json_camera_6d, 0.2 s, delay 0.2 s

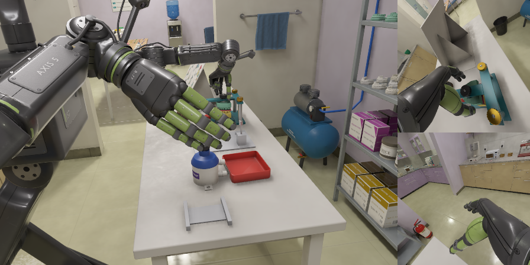R 18 -28 474, 74 45 50, 36 36 -86, 96, tips 15 -12 123, 21 106 124, 4 106 125, -13 107 122, -28 104 102. L 106 -163 1275, 7 91 40, 38 34 -86, 77, tips 15 -1 124, 24 -93 125, 7 -93 126, -10 -41 64, -22 -39 59. Base. Camera 497, -6 -91 -41
{"right": {"position": [0.018, -0.028, 0.474], "rotation": [0.563, -0.819, -0.106, 0.363, 0.361, -0.859], "gripper": 0.096, "thumb": [0.015, -0.012, 0.123], "index": [0.021, 0.106, 0.124], "middle": [0.004, 0.106, 0.125], "ring": [-0.013, 0.107, 0.122], "little": [-0.028, 0.104, 0.102]}, "left": {"position": [0.106, -0.163, 1.275], "rotation": [0.922, -0.215, 0.322, 0.380, 0.345, -0.858], "gripper": 0.077, "thumb": [0.015, -0.001, 0.124], "index": [0.024, -0.093, 0.125], "middle": [0.007, -0.093, 0.126], "ring": [-0.010, -0.041, 0.064], "little": [-0.022, -0.039, 0.059]}, "base": [0.000, 0.000, 0.000]}

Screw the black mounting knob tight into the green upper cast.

{"right": {"position": [0.018, -0.028, 0.474], "rotation": [0.563, -0.820, -0.107, 0.363, 0.361, -0.859], "gripper": 0.096, "thumb": [0.015, -0.012, 0.123], "index": [0.021, 0.106, 0.124], "middle": [0.004, 0.106, 0.125], "ring": [-0.013, 0.107, 0.122], "little": [-0.028, 0.104, 0.102]}, "left": {"position": [0.106, -0.164, 1.275], "rotation": [0.932, -0.204, 0.300, 0.356, 0.351, -0.866], "gripper": 0.063, "thumb": [0.015, -0.010, 0.124], "index": [0.024, -0.084, 0.125], "middle": [0.007, -0.084, 0.126], "ring": [-0.010, -0.040, 0.066], "little": [-0.021, -0.039, 0.059]}, "base": [0.000, 0.000, 0.000]}
